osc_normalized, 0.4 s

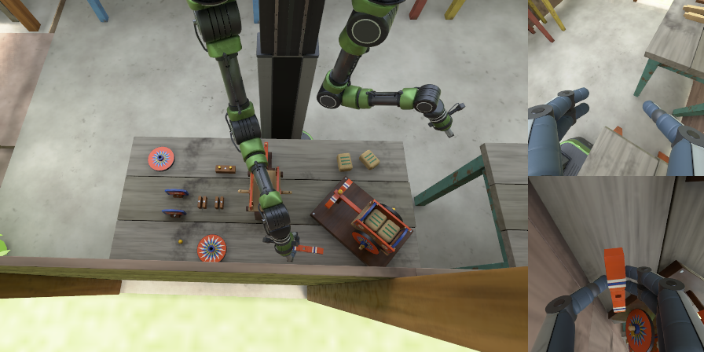R 657 36 102, 0 35 -94, -100 8 3, 17, tips 0 -16 144, 12 17 146, -12 17 146. L 172 624 233, -36 55 -76, 90 42 -12, 73, tips 0 46 145, 12 -45 146, -12 -44 146. Base. Camera 811 -57 1302, -35 -2 -94, -2 100 -2

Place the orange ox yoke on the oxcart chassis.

[-0.215, -0.116, 0.552, -0.059, 0.127, -0.006, 0.98, 0.000, 0.000, 0.000, 0.000, 0.000, 0.000, 0.000, 0.000, 0.000, 0.000, 0.000, 0.000, 0.000, 0.000, 0.000, -0.17, 0.000, 0.000, 0.000, 0.000, 0.000, 0.000, 0.000, 0.000, 0.000, 0.000, 0.000, 0.000]
